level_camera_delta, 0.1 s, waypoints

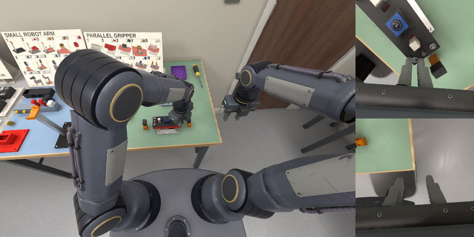R 221 498 314, 0 100 0, 100 0 8, 40. L 13 592 344, 0 100 0, 65 0 76, 9. Base. Head -4 58. Camera 670, 0 85 53, 100 0 0

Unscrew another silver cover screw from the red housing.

R500500500500499500500 L501500501500467500497 B500500500 E498498
